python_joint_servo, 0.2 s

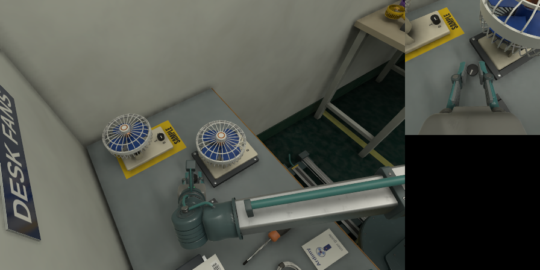R joints -64 78 262 262 -52 -85 -79, 632 777 853, 68 -38 -63, -48 -88 1, 24. Torso joints 708. Base. Camera 340 892 1518, 51 -27 -82, -52 -85 -4
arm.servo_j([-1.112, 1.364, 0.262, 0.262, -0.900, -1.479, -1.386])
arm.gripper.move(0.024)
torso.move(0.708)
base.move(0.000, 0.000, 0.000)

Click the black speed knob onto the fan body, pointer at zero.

arm.servo_j([-1.149, 1.392, 0.227, 0.227, -0.882, -1.405, -1.474])
arm.gripper.move(0.000)
